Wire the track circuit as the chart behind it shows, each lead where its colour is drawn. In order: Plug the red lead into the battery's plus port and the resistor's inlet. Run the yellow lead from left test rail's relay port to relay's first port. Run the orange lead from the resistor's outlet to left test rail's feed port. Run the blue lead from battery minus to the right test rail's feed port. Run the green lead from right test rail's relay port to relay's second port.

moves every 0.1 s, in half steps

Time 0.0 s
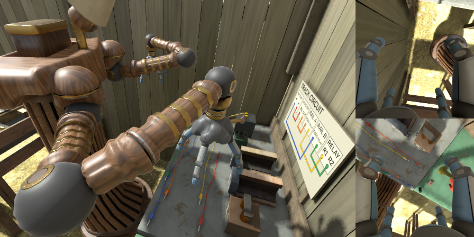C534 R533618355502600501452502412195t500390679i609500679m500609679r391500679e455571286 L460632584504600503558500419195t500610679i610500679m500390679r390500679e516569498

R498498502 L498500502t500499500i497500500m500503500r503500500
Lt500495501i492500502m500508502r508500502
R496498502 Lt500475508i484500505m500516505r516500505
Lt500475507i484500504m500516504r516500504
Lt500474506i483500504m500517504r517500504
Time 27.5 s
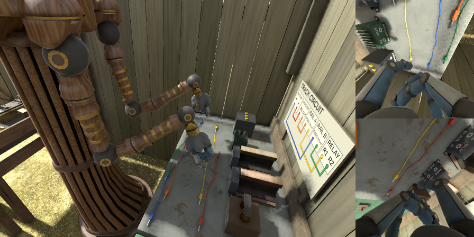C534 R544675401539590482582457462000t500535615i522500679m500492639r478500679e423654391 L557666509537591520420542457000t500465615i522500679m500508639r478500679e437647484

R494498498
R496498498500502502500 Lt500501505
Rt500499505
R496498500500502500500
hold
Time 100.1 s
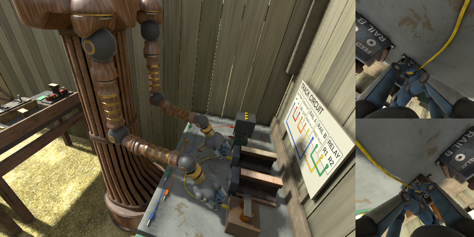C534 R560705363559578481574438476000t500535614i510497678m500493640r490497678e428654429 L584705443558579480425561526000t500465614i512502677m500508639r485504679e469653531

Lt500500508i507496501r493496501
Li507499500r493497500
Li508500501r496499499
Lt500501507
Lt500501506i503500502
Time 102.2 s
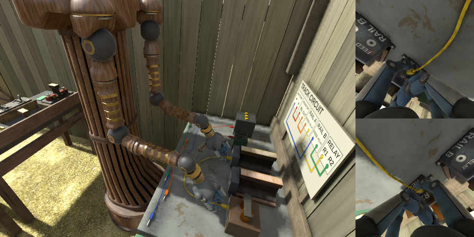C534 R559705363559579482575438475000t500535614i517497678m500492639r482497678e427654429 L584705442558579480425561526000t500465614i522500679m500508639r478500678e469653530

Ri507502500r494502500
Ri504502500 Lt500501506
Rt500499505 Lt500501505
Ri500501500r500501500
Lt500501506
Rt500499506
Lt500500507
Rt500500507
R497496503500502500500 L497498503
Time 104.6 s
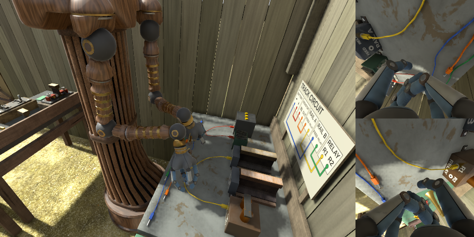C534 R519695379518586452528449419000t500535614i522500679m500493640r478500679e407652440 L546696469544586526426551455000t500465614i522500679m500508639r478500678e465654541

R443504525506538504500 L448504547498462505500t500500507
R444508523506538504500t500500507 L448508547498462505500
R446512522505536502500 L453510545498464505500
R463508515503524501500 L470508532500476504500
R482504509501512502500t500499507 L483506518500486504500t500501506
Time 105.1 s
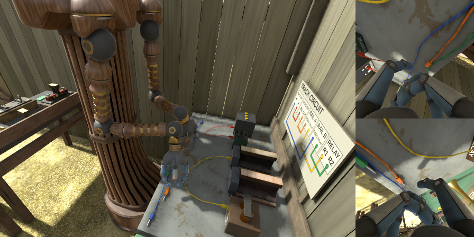C534 R504697384502588453502453412000t500535615i522500679m500493640r478500679e404652444 L533697481532588535443547433000t500465615i522500679m500507640r478500678e465654547

R491504506503508501500t500499505 L489506511499492503500t500501505
R491504504503506501500 L491504510501494502500e493500499
R489504505500506500500 L491504510501492502500t500501506e487500494
R489504505500508500500t500499506 L491504510500492500500t500501507e485500495
R489502505502508499500 L490502508498494501500e486500497
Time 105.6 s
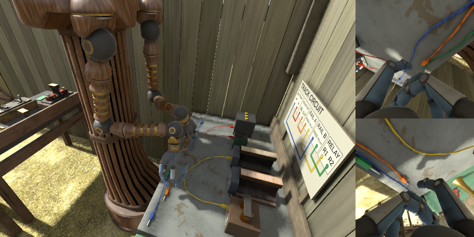C534 R502699386498589454495454411000t500535615i522500679m500493640r478500679e404651444 L531699483528589537447546429000t500465614i522500679m500507639r478500678e462654547

R489502505502506499500t500499507 L492502507498494501500e486500497
R491504506500506500500 L490504508500494500500e488500496
R491504506501506502500 L490504508500494500500e488502496
R489502505501506502500 L490504508498492501500t500501506e488500496
R489506505502512499500t500499505 L491506510498488501500t500501505e487500494
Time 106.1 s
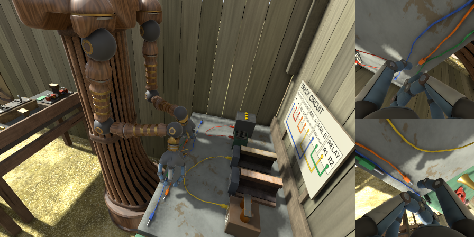C534 R499700386495589455490455411000t500535615i522500679m500493640r478500679e403651445 L528700485525589538452545425000t500465615i522500679m500507640r478500678e458654547

R488512507502516499500 L489510511498486501500e486500493
R488514507502518499500 L489514511498484501500t500501506e486500493
R489512505502518499500t500499506 L489514511496482502500e489498494
R492512501504516498500 L492512507496484502500t500500507e493498494
R496512502504514498500t500500507 L495512504498486501500e500500494
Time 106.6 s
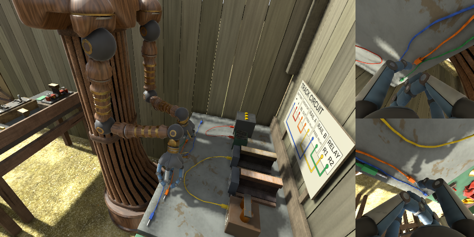C534 R496704388489590459476457413000t500535614i522500679m500492640r478500679e405651445 L526704488518590539463543417000t500465614i522500679m500508639r478500678e455654545

R498506501 L497508503
R498500501500504500500
Rt500499507 Lt500501506
Rt500499505 Lt500501505
L499500503
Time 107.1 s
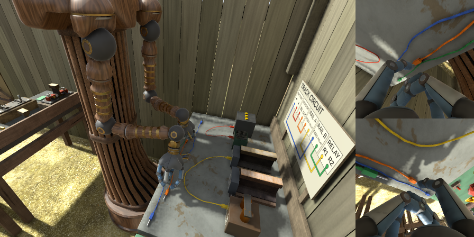C534 R496705388487591460472458414000t500535615i522500679m500493640r478500679e406652445 L526705488516590539466543416000t500465614i522500679m500507640r478500678e455654545

R498504501 L499506503t500501506
R497510499t500499506 L499512503t500501507
R497518497 L498520505
R497524497t500499507 L498526505
R496526500 L499528503498502501500
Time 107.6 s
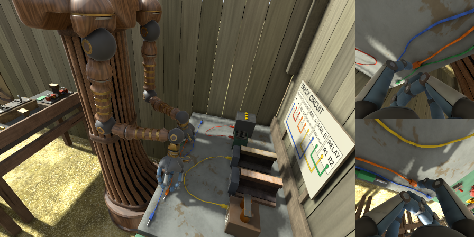C534 R496709387487591460472458414000t500535614i522500679m500493639r478500679e406652445 L526710489516590539466543416000t500465614i522500679m500507639r478500678e454654545

R498524501 L501528502
R502520499500500500500 L507520497500502500500t500501506
R507514497t500499505 L517508493500502500500t500501505
R512508497 L519502492
R512504497 L515502494498502501500t500501506
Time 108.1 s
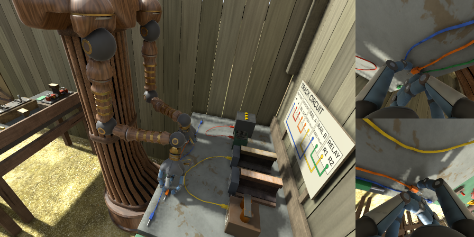C534 R498714386487591460472458414000t500535615i522500679m500493640r478500679e407652444 L529714487516591539464542417000t500465614i522500679m500508640r478500678e456654544

R506504500t500499506 L509504496
R501504502 L502504499500502500500t500500507
Rt500500507
hold
hold
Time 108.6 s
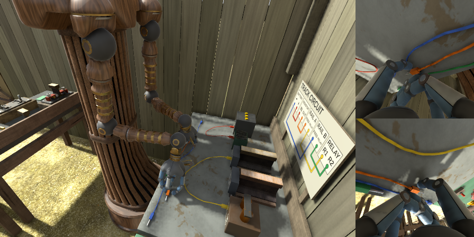C534 R498715386487591460472458414000t500535615i522500679m500493640r478500679e408652444 L530715487517591539463542417000t500465615i522500679m500507640r478500678e457654544

Rt500499507 Lt500501506
Rt500499505 Lt500502505i493500500r507500500
Rm500493489
Lt500501506i492500499r507500500
Rt500499506 Li490500497r509500497
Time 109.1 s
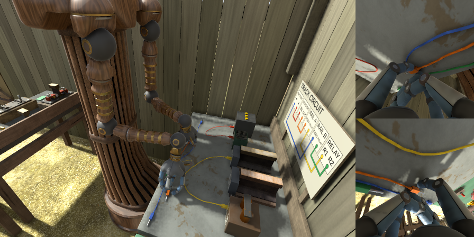C534 R498715386487591460472458414000t500535615i522500679m500493640r478500679e408652444 L530715487517591539463542417000t500465614i515500679m500508639r484500679e457654544

Lt500500507i489500495r511500496
Rt500499507 Li488500494r511500494
hold
Lt500501507r511500495
Lt500501506r510499495
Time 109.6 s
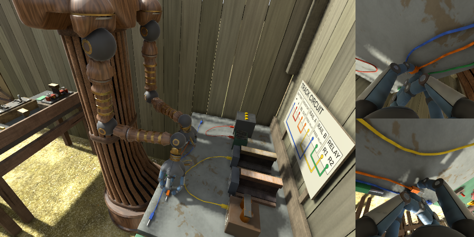C534 R498715386487591460472458414000t500535615i522500679m500493640r478500679e408652444 L530715487517591539463542417000t500465615i514500679m500507640r485500679e457654544

Rt500499505 Lt500501505i489501494
hold
hold
Rt500499506
Ri493500500r507500500
Rt500499507
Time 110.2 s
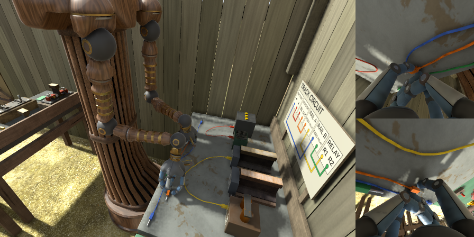C534 R498715386487591460472458414000t500535614i520500679m500493639r480500679e408652444 L530715487517591539463542417000t500465614i514500679m500508639r485500679e457654544

Ri493500499r507500499
Ri490500497r510500497
Ri490500496r510500496
Rt500499506i490500496r511500496
Rt500499505i488500494r512500494
hold
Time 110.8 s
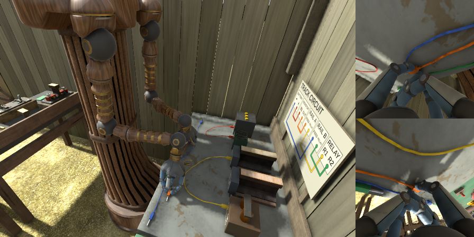C534 R498715386487591460472458414000t500535615i514500679m500493640r486500679e408652444 L530715487517591539463542417000t500465614i514500679m500508639r485500679e457654544

Rt500499506
hold
Rt500499507
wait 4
R498500501
R497500499
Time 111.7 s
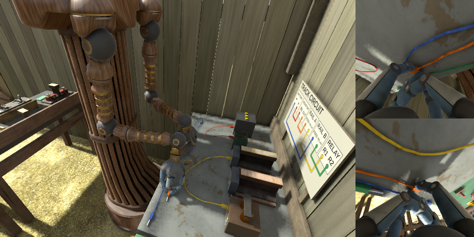C534 R498715386487591460472458414000t500535615i514500679m500493640r486500679e408652444 L530715487517591539463542417000t500465614i514500679m500508640r485500679e457654544

hold
hold
hold
R500484504500492500500 L501486502500508500500
R502464510500484500500 L502470504499516498500
R510446520500474500500 L506454504499524498500
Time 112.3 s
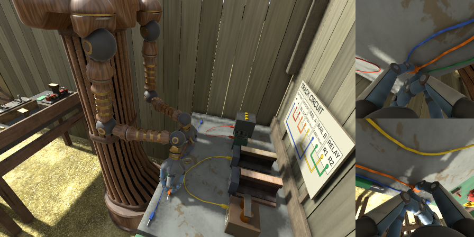C534 R499711387489591459477458412000t500535615i514500679m500493640r486500679e406652444 L531712487519591537458542419000t500465614i514500679m500507640r485500679e456654545

R523436530500466500500 L515444505500532500500
R534438536500464500500 L526444507500534500500
R542446539498464501500 L535450507502534499500
R550456542498462501500 L545456505502534499500
R555462545500462500500 L552464505500534500500
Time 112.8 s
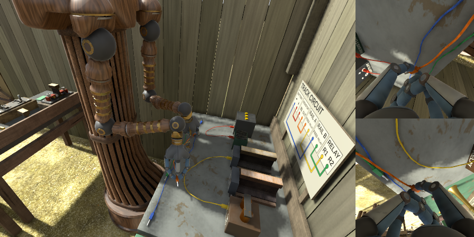C534 R509696396504590458509457410000t500535615i514500679m500493640r486500679e406652443 L539698488530591530435542437000t500465614i514500679m500508639r485500679e454654546

R555468545500462500500 L554472504500534500500
R557472546500462500500 L556478505499534498500
R558478548502464499500 L558484505499536498500
R558482548502464499500 L560490504501536497500
R560484547500462500500 L562496503501534497500
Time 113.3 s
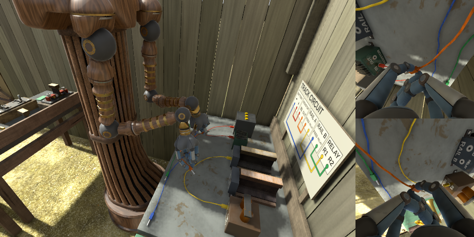C534 R526689409518591462540458419000t500535615i514500679m500493640r486500679e414653439 L556693488538591518417542462000t500465614i514500679m500507640r485500679e457654546

R562486546499462498500 L561500501500534500500
R561488544501462497500 L562504503499534498500
R560490547502462499500 L559508502499536498500
R562492546502462499500 L556514501499536498500
R561494544502462499500 L558516500497534499500
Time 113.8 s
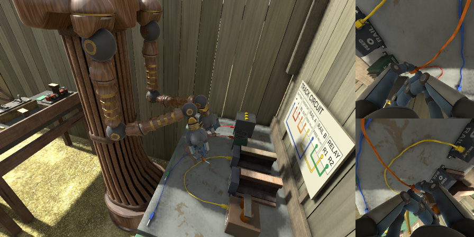C534 R545686422530591471567458438000t500535615i514500679m500493640r486500679e424654435 L574695488542591505410542492000t500465614i514500679m500508639r485500679e462654544

R560494542501462497500 L556522499497534499500
R558496541501462497500 L551526499499536498500
R549498536502464499500 L539528499499534498500
R540498529500466500500 L528524499499532498500
R525498520500472500500 L515520500500526500500
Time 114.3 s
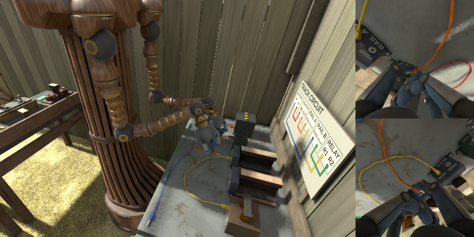C534 R560686433538591483584458465000t500535615i514500679m500493640r486500679e435654433 L587702487541591491412542521000t500465614i514500679m500507640r485500679e467654543

R515498511501482497500 L506512500500516500500
R505498502501492497500 L501504497499508498500
L499500498
hold
R498498501
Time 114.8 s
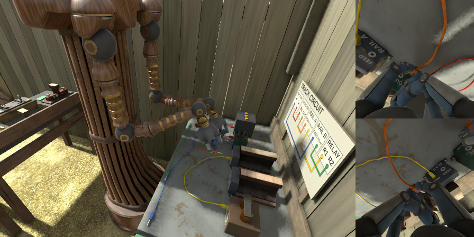C534 R563686435540590486586457472000t500535615i514500679m500493639r486499679e435654433 L588704487541590487414543528000t500465614i514500679m500508639r485500679e467654543

hold
hold
L497498499
hold
L497498499
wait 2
L505500496501496502500
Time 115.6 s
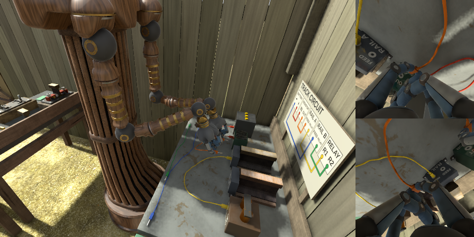C534 R563686435540590486586457472000t500535615i514500679m500493640r486499679e435654433 L588704487541590487414543528000t500465614i514500679m500508639r485500679e467654543

L513500490501492502500
L519498488
L518498491
L517498493
L516498496
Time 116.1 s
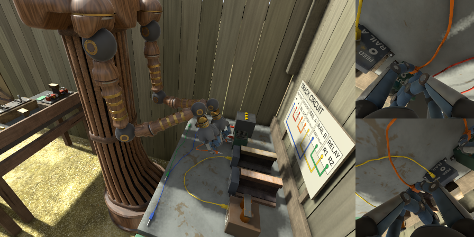C534 R563686435540590486586457472000t500535615i514500679m500493640r486499679e435654433 L593704484540591489413542525000t500465614i514500679m500507640r485500679e473653540

L512498497
L507498497
L507498497
L507498497
hold
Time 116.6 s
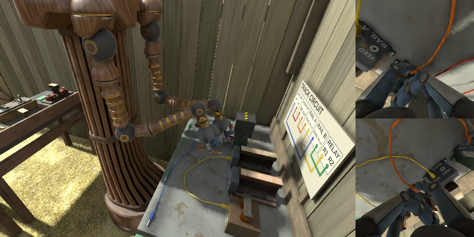C534 R563686435540590486586457472000t500535615i514500679m500493639r486499679e435654433 L596704483540591489413542525000t500465614i514500679m500508639r485500679e476653539

hold
hold
hold
L506496498
L515496494
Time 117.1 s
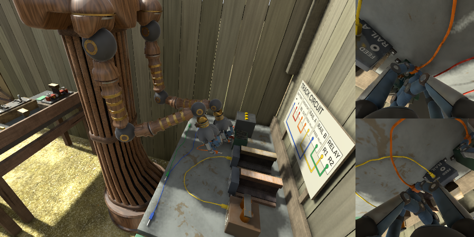C534 R563686435540590486586457472000t500535615i514500679m500493640r486499679e435654433 L598704483540591489413542525000t500465614i514500679m500508640r485501679e476653539

L517496493499500503500
L513498495
L510498498
hold
hold
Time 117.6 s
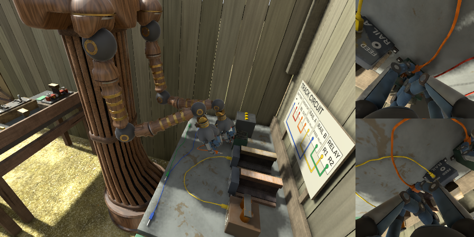C534 R563686435540590486586457472000t500535615i514500679m500493640r486499679e435654433 L600704482539591488412541525000t500465614i514502679m500507640r485500679e480652537

hold
Li507500500r493500500
hold
Lt500501506
Lt500501507i507500501r495500501
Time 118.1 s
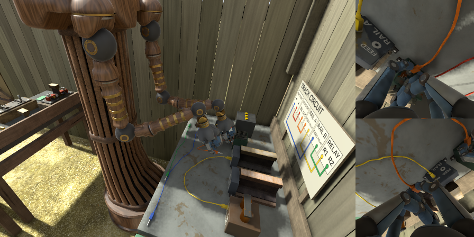C534 R563686435540590486586457472000t500535615i514500679m500493640r486499679e435654433 L600704482539591488412541525000t500465614i520502679m500508639r479500679e480652537

Li503499500r498500500
hold
Li500498500
hold
Lt500501506
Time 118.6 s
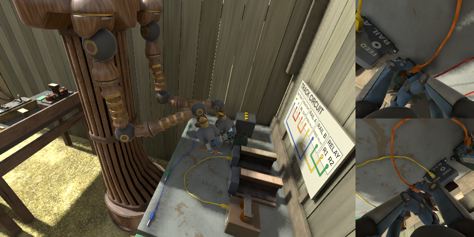C534 R563686435540590486586457472000t500535615i514500679m500493640r486499679e435654433 L600704482539591488412541525000t500465614i523500679m500508640r478500679e480652537

Lt500501505
hold
Lt500501506
L494500500500500496500
L479506506496500484500t500500507
L465512510491500473500
L464510508492500469500
L473506507494500474500
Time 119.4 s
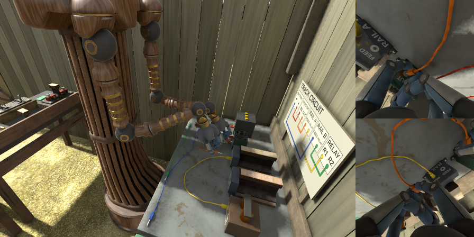C534 R563686435540590487586457472000t500535615i514500679m500493639r486499679e435654433 L595706483553583485420556523000t500465615i523500679m500507640r478500679e466654543

L486502503496500484500t500501506
Lt500501505
hold
Lt500501506
Lt500501507
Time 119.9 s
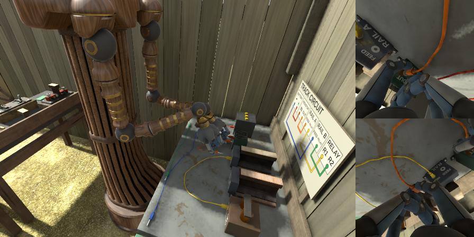C534 R563686435540590487586457472000t500535615i514500679m500493640r486499679e436654433 L594706484559579483424561522000t500465614i523500679m500507640r478500679e461654545

Li493500500r507500500
hold
Li493500499r507500499
Li493500499r507500498
Lt500501506i493500499r508500498
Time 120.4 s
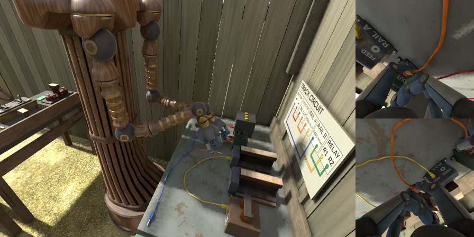C534 R563686435540590486586457472000t500535615i514500679m500493640r486499679e435654433 L594706484559579483424561522000t500465615i515500678m500507640r485500678e461654545

Lt500501505i492500498r508500498
Li492500497r508500497
Lt500501506i489500495r509499497
Lt500501507i488500494r510499496
Li487500493r511499495
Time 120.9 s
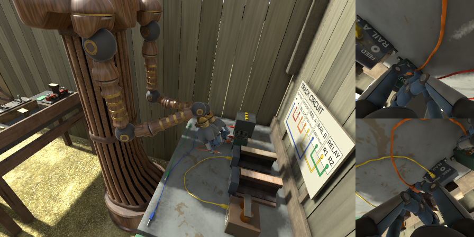C534 R563686435540590486586457472000t500535615i514500679m500493640r486499679e435654433 L594706484559579483424561522000t500465614i511500679m500508639r490500679e461654546

Li486500491r514499491
Lr514498491
hold
hold
L502496499
L504494498
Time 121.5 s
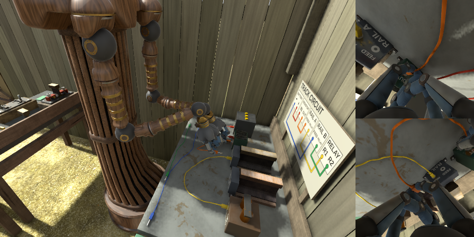C534 R563686435540590486586457472000t500535615i514500679m500493640r486499679e436654433 L594706484559579483424561522000t500465615i512500679m500507640r490500678e461654545

L504494498
L506496498
L509496496
L515496494
L519494492
